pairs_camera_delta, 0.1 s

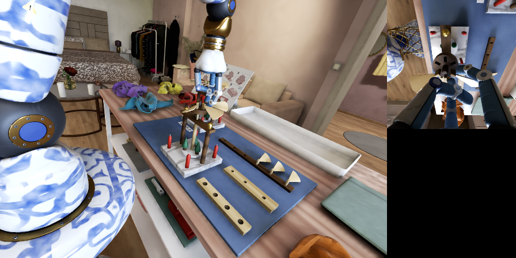R 36 -88 552, -13 89 44, 98 7 16, 28, tips 0 28 101, 17 9 147, -17 9 147. Base. Camera 408, 14 -87 -47

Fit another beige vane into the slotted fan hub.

position x=+5 y=-10 z=-7 rotation rx=+0.1 ry=-0.4 rz=-0.2 grip=+1 thumb thumb_x=+0 thumb_y=+1 thumb_z=+1 index index_x=+0 index_y=+0 index_z=+0 middle middle_x=+0 middle_y=+0 middle_z=+0
